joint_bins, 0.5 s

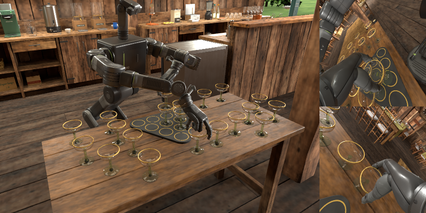R joints 97 26 -103 59 -108 49 -137, 715 -183 844, 1 0 -100, 100 2 1, 96, tips 15 -12 123, 24 102 125, 6 106 126, -10 40 66, -21 39 59. L joints 75 29 -62 111 92 -76 -27, 386 -9 907, 4 -4 -100, 22 98 -3, 78, tips 14 -2 125, 24 -97 126, 6 -95 126, -10 -43 56, -22 -42 51. Torso joints 219. Base. Camera 1185 -998 1423, -59 68 -43, 76 64 -2

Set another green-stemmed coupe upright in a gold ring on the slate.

128 128 128 128 128 128 128 255 128 128 128 128 129 128 128 128 128 128 128 128 128 128 128 113 132 116 126 115 142 117 168 129 128 128 128 128 128 128 128 128 128 128 128 128 128 128 128 128 128 128
